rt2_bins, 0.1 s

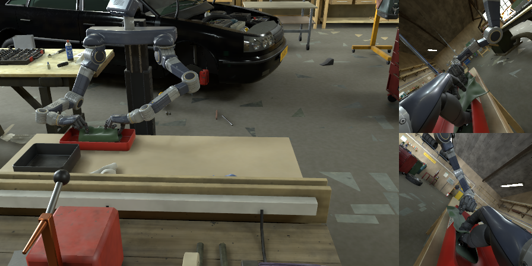R 487 -179 867, 3 64 -77, 0 77 64, 0, tips 16 37 126, 23 52 126, 9 51 127, -10 43 56, -22 42 51. L 475 -43 866, 1 -53 -85, 6 84 -53, 34, tips 15 -13 124, 15 -80 125, 7 -43 74, -10 -40 66, -21 -39 60. Base. Camera 2356 537 1744, -90 -5 -43, -5 100 -1

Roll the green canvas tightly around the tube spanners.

0 128 128 128 128 128 128 255 128 128 128 128 128 128 128 128 128 128 128 128 128 128 128 128 127 128 126 129 128 167 128 128 128 128 128 128 128 128 128 128 128 128 128 128 128 128 128 128
